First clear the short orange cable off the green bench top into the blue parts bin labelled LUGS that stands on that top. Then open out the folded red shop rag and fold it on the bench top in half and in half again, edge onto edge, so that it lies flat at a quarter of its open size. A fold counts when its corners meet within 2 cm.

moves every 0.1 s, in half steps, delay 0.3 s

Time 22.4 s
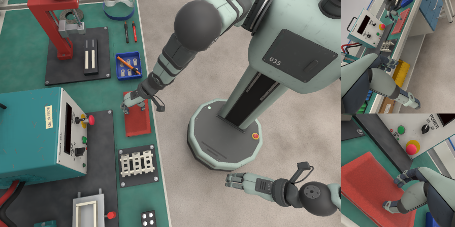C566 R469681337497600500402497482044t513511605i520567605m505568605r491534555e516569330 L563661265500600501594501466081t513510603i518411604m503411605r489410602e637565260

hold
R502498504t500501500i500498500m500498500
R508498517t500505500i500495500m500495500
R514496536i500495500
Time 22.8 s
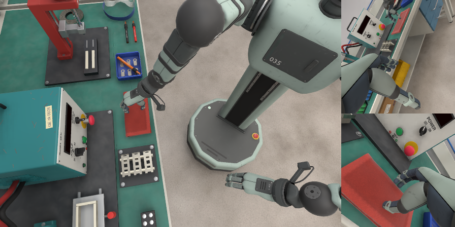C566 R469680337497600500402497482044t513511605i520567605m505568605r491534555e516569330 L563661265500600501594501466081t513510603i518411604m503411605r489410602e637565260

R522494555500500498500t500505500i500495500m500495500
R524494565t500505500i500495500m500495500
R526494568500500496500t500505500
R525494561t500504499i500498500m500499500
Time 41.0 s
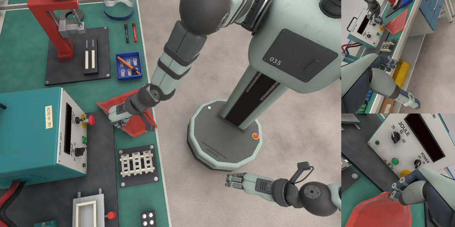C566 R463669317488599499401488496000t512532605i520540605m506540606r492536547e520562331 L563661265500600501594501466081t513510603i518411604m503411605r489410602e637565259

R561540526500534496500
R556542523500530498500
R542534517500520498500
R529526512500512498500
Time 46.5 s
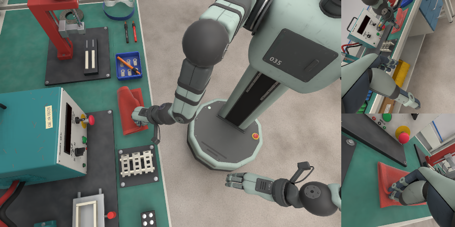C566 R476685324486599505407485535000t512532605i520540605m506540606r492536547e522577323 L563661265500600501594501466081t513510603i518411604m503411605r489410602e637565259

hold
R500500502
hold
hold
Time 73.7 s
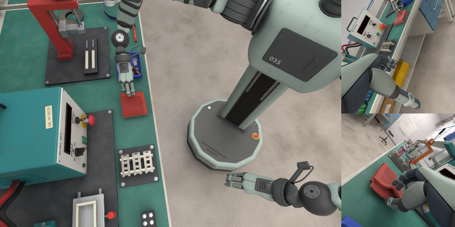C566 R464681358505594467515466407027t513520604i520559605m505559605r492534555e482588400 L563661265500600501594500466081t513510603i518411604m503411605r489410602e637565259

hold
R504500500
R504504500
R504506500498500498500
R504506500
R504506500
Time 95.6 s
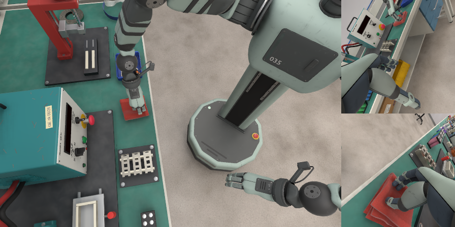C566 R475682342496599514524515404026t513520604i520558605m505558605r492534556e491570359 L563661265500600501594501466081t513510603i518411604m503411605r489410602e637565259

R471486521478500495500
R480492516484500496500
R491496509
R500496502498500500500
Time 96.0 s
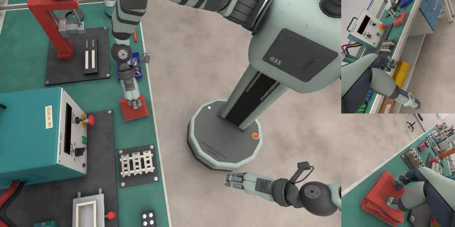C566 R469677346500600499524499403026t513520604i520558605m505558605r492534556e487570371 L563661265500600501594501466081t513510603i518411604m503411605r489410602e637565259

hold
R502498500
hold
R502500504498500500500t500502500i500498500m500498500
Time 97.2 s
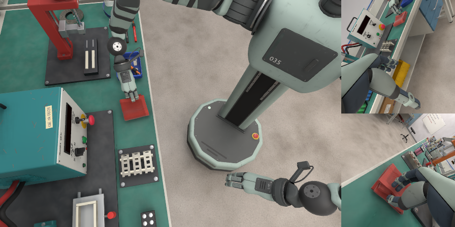C566 R467683353503599489530489405021t513523604i520556605m505556605r492534556e482580382 L563661265500600500594500466081t513510603i518411604m503411605r489410602e637565259

hold
hold
R502498500t500501500i500500501m500499500
R502496498t500504500i500496500m500496500
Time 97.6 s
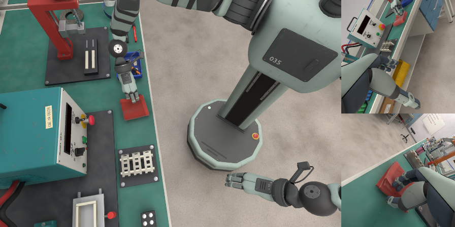C566 R468685353503599490530489405021t513522604i520556605m505556605r492534556e482582382 L563661265500600501594501466081t513510603i518411604m503411605r489410602e637565259

hold
R504498497t500504501i500494500m500496501
Rt500504500i500495500m500496500
R504498498t500504500i500495500m500495500
R502498498t500505500i500494500m500495500
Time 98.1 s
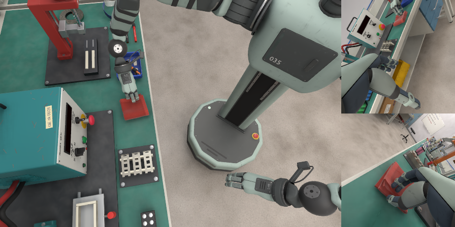C566 R468684352503599490530489405013t513526605i520551605m505552605r492534556e482582381 L563661265500600501594501466081t513510603i518411604m503411605r489410602e637565259

R502498498t500505500i500495500m500495500
R502498498t500505500i500494500m500495500
R504496498t500506500i500493499m500495500
R504492498t500506499i500493498m500494499
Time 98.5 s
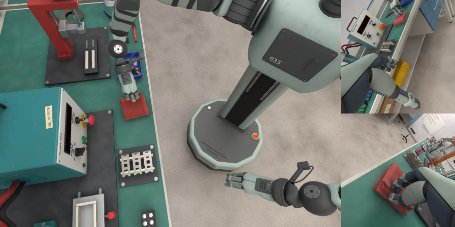C566 R468684352503599490530489405004t513530605i520546606m505547605r492534556e482582381 L563661265500600501594501466081t513510603i518411604m503411605r489410602e637565259

R502490498t500508499i500494498m500494499
R502486500t500509499m500493499
R504484500
R504484500t502516494i497494498m499493496r500500499
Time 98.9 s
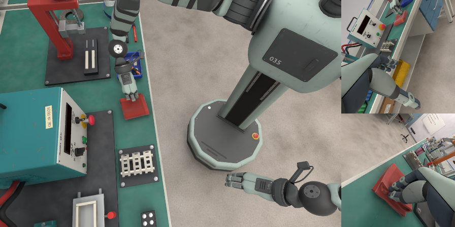C566 R468683351503599490530489405000t513533605i520540605m505543606r492534556e482580381 L563661265500600501594500466081t513510603i518411604m503411605r489410602e637565259

R502488500t504534484i493486493m497484490r500500497
R502492500t506543473i491480489m496479485
hold
Ri491482490r500500498
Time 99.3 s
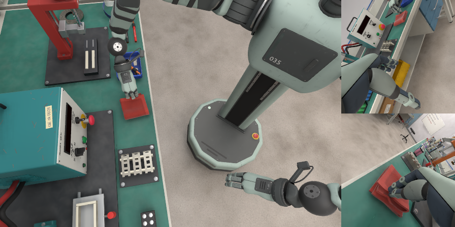C566 R468681352503599490530489405000t513538605i521540605m505539605r492534555e483578380 L563661265500600501594500466081t513510603i518411604m503411605r489410602e637565259

Rt506537475r500500498
Rt499495500i500503501m500503500
Rr500500501
Rm500503500r500500502
Rt500501499i499499500m500501500r500500503
Rt501511495i498494497m499496497r500500498
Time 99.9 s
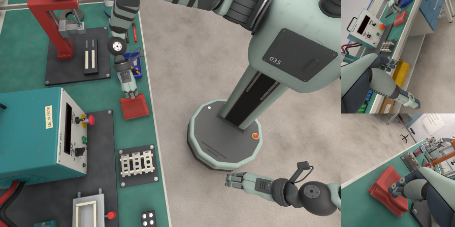C566 R468680352503599490530489405000t513540604i521540605m505539605r492534551e483578380 L563661265500600501594500466081t513510603i518411604m503411605r489410602e637565259

Rt501508496i499496498m499497498
Rt500501499i500499500m499500500
Rt500499500m500501501r500500498
Rt500498500i500501501
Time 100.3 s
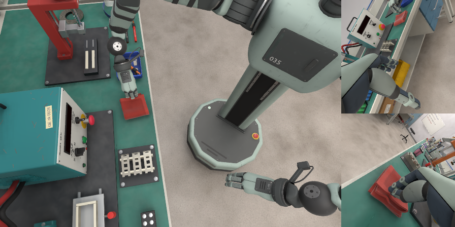C566 R468680352503599490530489405000t513541603i521540605m504540604r492534551e483578380 L563661265500600501594500466081t513510603i518411604m503411605r489410602e637565259

Rt500492501i501506501m500507501r500500501
Rt499483501i501514501m500515501r500500504
Rt499479501i502518501m499519502r500499505
Ri500511499m501515500r500500504
Rt500491500i499509499m501508500
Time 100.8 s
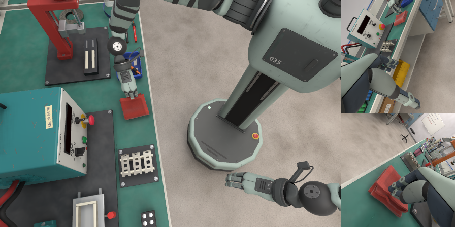C566 R468680352503599490530489405000t513537603i521543606m504543605r492534550e483578380 L563661265500600501594500466081t513510603i518411604m503411605r489410602e637565259

hold
Ri499503500m501500500r500500501
Rt501500501i499501500
Rt501501501i499499500
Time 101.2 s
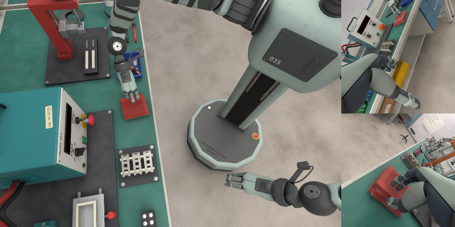C566 R468680352503599490530489405028t512519604i522558606m504560606r492534555e483578380 L563661265500600501594500466081t513510603i518411604m503411605r489410602e637565259

hold
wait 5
R502498500502498500500
R503500504506498503500
R503502504506498503500
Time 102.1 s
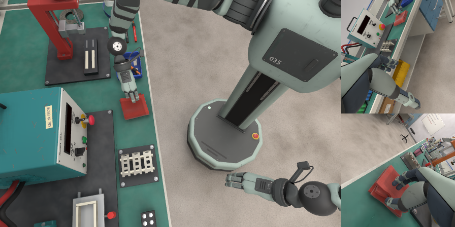C566 R468680352503599490530489405028t513519605i520559606m505560606r492534556e483578380 L563661265500600501594500466081t513510603i518411604m503411605r489410602e637565259

R503500504504500502500
R502498502
hold
hold
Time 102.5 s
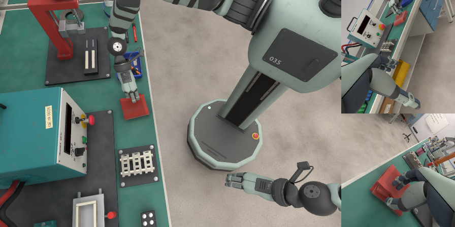C566 R468681352502600493531493405028t513519605i520559606m505560606r492534556e483577379 L563661265500600501594500466081t513510603i518411604m503411605r489410602e637565259

R504508500
R504518500
R502520500
R502516500500500500500
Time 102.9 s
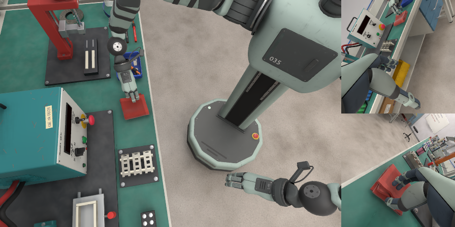C566 R468681352502600493531493405028t513519605i520559606m505560606r492534556e483578379 L563661265500600501594501466081t513510603i518411604m503411605r489410602e637565259

R502508500
hold
hold
R502502498t500504500i500495500m500496500
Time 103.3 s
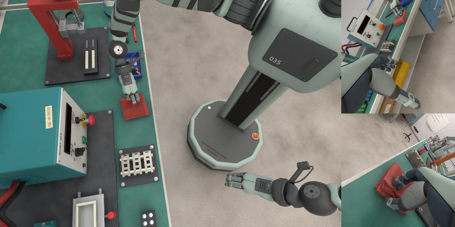C566 R468685352502600493531493405028t513519605i520559606m505560606r492534556e482581379 L563661265500600501594500466081t513510603i518411604m503411605r489410602e637565259

Rt500505500i500493500m500494500
R504502497t500505500
R504502497t500505500i500493500m500494500
R504502497t500505500i500493500m500495500
Rt500505500i500493500m500495500
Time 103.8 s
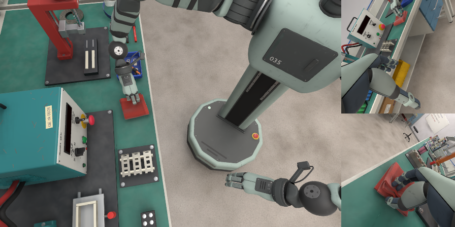C566 R468685352502600493531493405020t513522605i520555606m505556606r492534556e482581379 L563661265500600501594501466081t513510603i518411604m503411605r489410602e637565259

R504502498t500505500i500492499m500495500
R504502498t500506500i500492499m500495500
R504502498t500506500i499492499m500495500
R504500498t500507499i499493498m500494500
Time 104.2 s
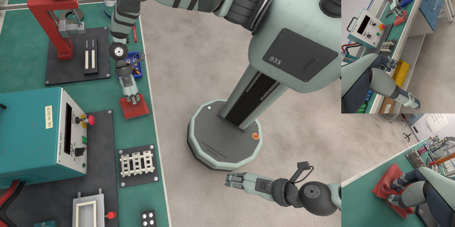C566 R469685350502600493531492405008t513527605i521547606m505550605r492534556e483581378 L563661265500600501594501466081t513510603i518411604m503411605r489410602e637565259

R504500498t500503499i499498499m500494499
R504498500m500493499
R504496500
R502492500t502520493i497492497m499492495r500500499
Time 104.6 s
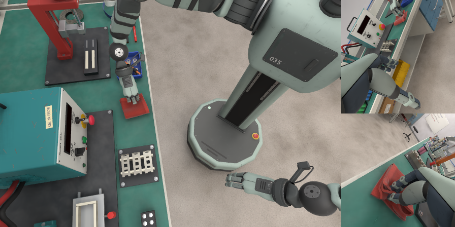C566 R469685350502600493531493405004t512528606i521543606m506546606r492534556e483580377 L563661265500600501594501466081t513510603i518411604m503411605r489410602e637565259

R502488502t504535484i495485493m498486490r500500497
R502482502t507543474i494480489m497481486
R504482500t507541475
R504484500r500500498
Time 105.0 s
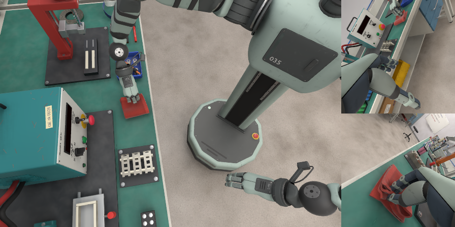C566 R469684350502600493531493405002t512529605i520542605m506544606r492534555e483579377 L563661265500600501594500466081t513510603i518411604m503411605r489410602e637565259

Rr500500498
Ri494480489r500500498
Rr500500498
Rr500500498
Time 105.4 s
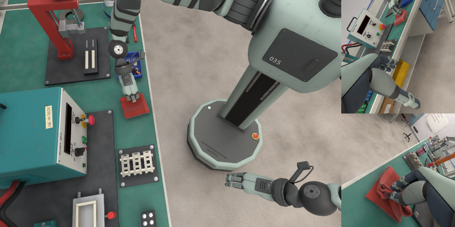C566 R469681350502600493531493405000t512531605i520542605m505544606r492534552e484577377 L563661265500600501594500466081t513510603i518411604m503411605r489410602e637565259

Rt506539476m498481487
Rt504530484i496487493m499487491r500500501
R502500500t502510495i499501498m500501497r500500504
R502502500t501494500i500510500m500510500r500499505
R502502502t501491500i500513500m501511500r500500505
R502502504t501489501i499512500m501510501
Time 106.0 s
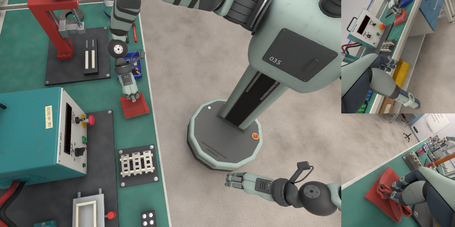C566 R469681350502600493531493405000t512532604i520543605m504545605r492534551e484577377 L563661265500600501594501466081t513510603i518411604m503411605r489410602e637565259

Rt500494500i500506500m500505500
R502500504t500498500i500501500m500501500
Rt500501500m500499500
hold
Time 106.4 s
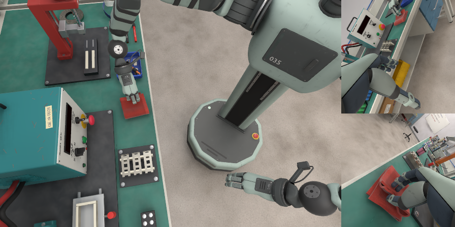C566 R469682350502600493531493405022t513522604i520557605m505557605r492534556e484578377 L563661265500600501594500466081t513510603i518411604m503411605r489410602e637565259

Ri500499500m500499500
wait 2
R502500500t500503500i500497500m500496500
R502504500t500505500i500495500m500495500
R504504498m500495500
R504504498t499505500i500495500m500495500
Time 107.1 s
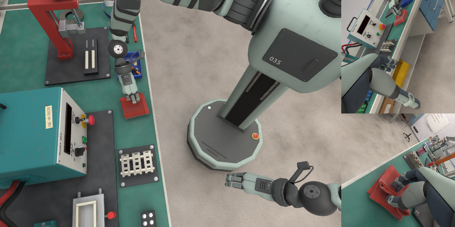C566 R469682350502600493531493405019t513524604i520555605m505555605r492534556e483578378 L563661265500600501594500466081t513510603i518411604m503411605r489410602e637565259

Rt499504500i500495500m500495500
R502500498t500504500i500495500m500495500
Rt500505500i500495500m500494500
R504498498t500506500i500494500m500494500
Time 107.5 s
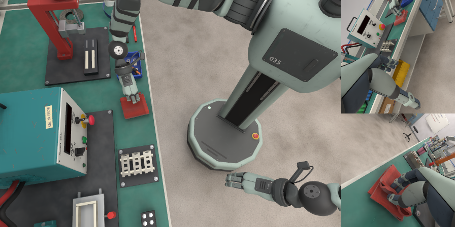C566 R469683350502600493531493405008t513529605i520550605m505549605r492534556e483579377 L563661265500600501594500466081t513510603i518411604m503411605r489410602e637565259

Rt500507499i500494499m500493499
Rt500503499i499493498m500492498
R502496500t501513496i498494498m499492496r500500499
R502492500t503529488i496488495m498486492r500500498
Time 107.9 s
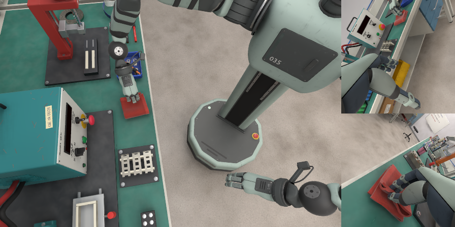C566 R469683350502600493531493405003t512530606i521545606m506545607r492534556e483579377 L563661265500600501594500466081t513510603i518411604m503411605r489410602e637565259

R502490500t505541477i494482491m497481487r500500497
R504492500t507543473i493480489m497479485
R504494500i492481490r500500498
Rt506541474i493480489r500500498
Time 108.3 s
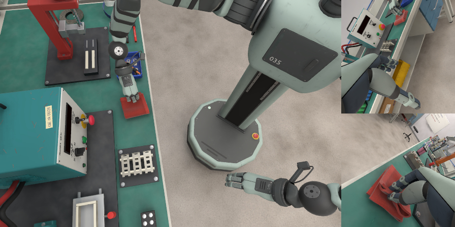C566 R469682350502600493531493405000t512532605i521542605m505543607r492534554e483578377 L563661265500600501594500466081t513510603i518411604m503411605r489410602e637565259

Rr500500498
Rt506541474r500500498
R502498502r500500498
R499496508494500497500r500500498
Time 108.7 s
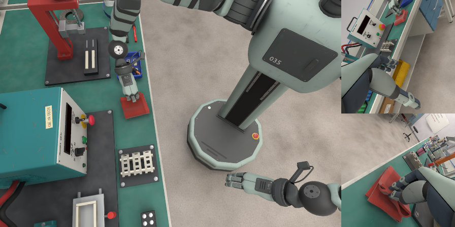C566 R469681350502600493531493405000t513532605i521542606m505543606r492534551e484577377 L563661265500600501594500466081t513510603i518411604m503411605r489410602e637565259

R496496516489498495500r500500498
R496496520487498494500r500501498
R496496518488498497500
hold
R504498502496500500500r500501499
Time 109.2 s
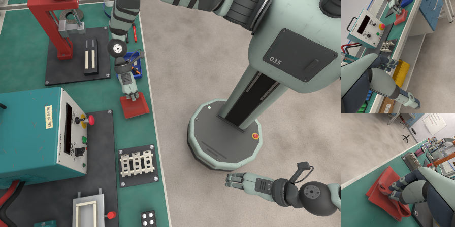C566 R468681351505599488532487406000t513532605i521542606m505543606r492534549e482580382 L563661265500600501594501466081t513510603i518411604m503411605r489410602e637565259

hold
hold
R502488496500496500500r500501500
R503478492500492500500
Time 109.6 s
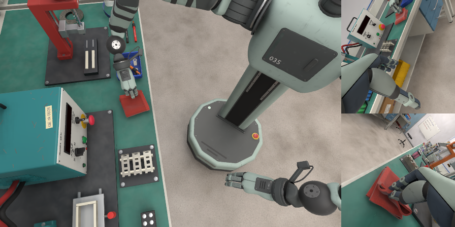C566 R468681353506598484532482407000t513532605i521542606m505543606r492535547e482582385 L563661265500600501594501466081t513510603i518411604m503411605r489410602e637565259

R503470488500488502500
R505468491502488502500
R502470496500492500500
R500478502500496500500
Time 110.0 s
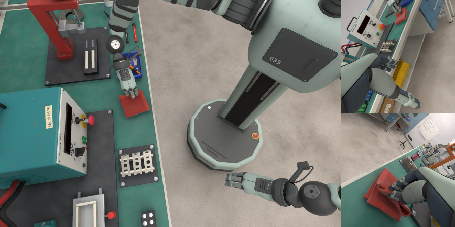C566 R468678351507598484536483409000t513532605i521542606m505543606r492536547e483579384 L563661265500600501594500466081t513510603i518411604m503411605r489410602e637565259

R500488504500498500500
hold
hold
R504498500
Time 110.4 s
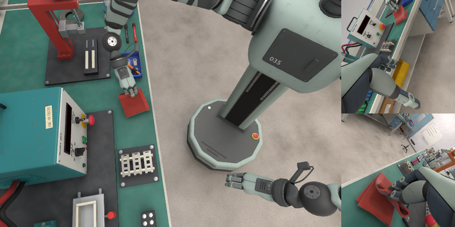C566 R468673351507599484540483410000t513532605i521542606m505543606r492536547e483576383 L563661265500600501594501466081t513510603i518411604m503411605r489410602e637565259

hold
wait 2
R501508506494500497500
R499518512489500495500
R496526518487500494500
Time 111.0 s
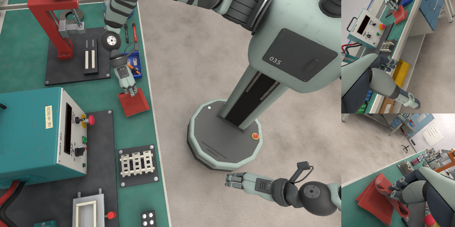C566 R468673351507599485540483410000t513532605i521542606m505543606r492536547e484576383 L563661265500600501594500466081t513510603i518411604m503411605r489410602e637565259

R496526516485500494500
R499522512486500496500
R499516508490502497500
hold
